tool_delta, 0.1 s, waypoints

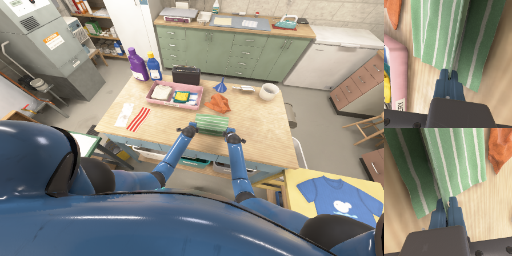R 262 816 477, 11 72 69, 16 -70 70, 6. L 21 818 523, 20 71 68, -16 71 -69, 2. Base. Camera 851, 0 85 53, 100 0 0

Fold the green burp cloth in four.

R500485498497500500494 L500517497503500501498 B501500500
